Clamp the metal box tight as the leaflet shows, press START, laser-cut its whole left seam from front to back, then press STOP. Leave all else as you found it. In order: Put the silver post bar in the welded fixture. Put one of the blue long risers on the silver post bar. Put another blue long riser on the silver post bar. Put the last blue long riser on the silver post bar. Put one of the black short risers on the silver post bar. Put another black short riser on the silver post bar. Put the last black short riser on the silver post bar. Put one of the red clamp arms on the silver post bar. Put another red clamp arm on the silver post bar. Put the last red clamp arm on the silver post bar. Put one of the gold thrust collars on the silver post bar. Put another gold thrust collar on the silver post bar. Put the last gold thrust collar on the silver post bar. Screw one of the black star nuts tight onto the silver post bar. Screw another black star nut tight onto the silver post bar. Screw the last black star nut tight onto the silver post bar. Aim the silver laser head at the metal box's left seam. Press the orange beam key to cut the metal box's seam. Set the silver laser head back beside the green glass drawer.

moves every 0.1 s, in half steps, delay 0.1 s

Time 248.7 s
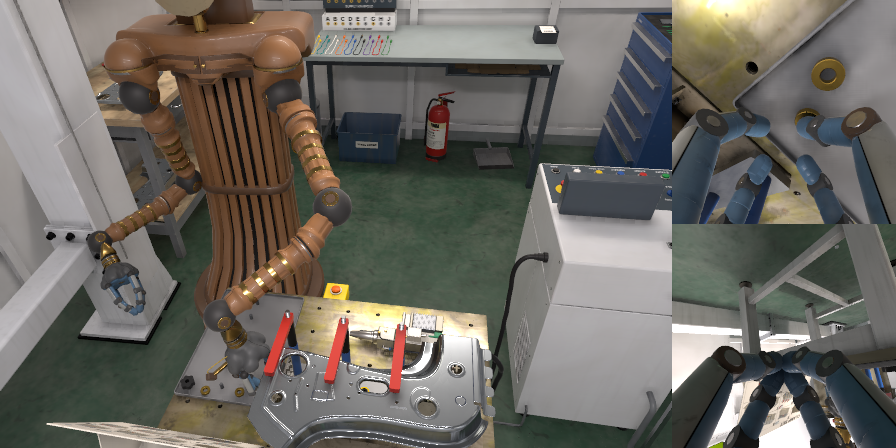C538 R306813537550557435574433497006t500486678i511498678m501511678r490499679e336764664 L430803454529596496405529511046t500532678i533500679m500467679r467500679e485700519

L494502536t500505502e509502505
L494502536e508506506
L496504538t500505502e508506506
L496504538e508504506
L494504536t500506502
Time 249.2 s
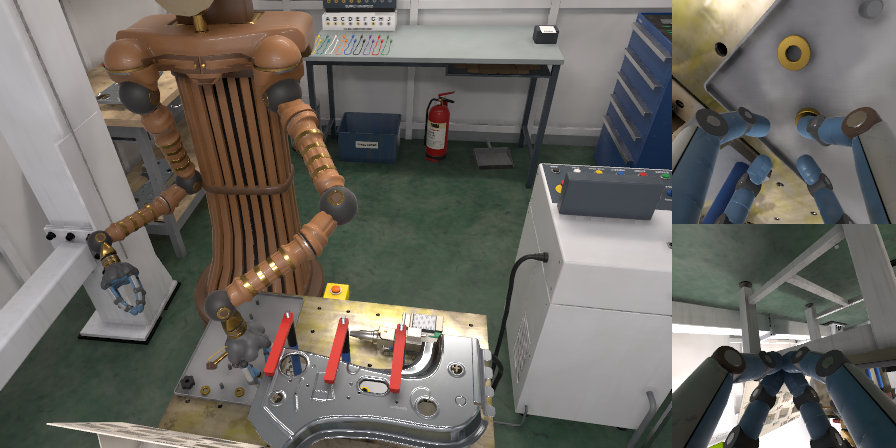C538 R306813537550557435574433497006t500486678i511498678m501511678r490499679e336764664 L428803462529596496405529511046t500533679i533500679m500467679r467500679e489701521

L494504536
L496504530
L497502523
L497492513
L498482506
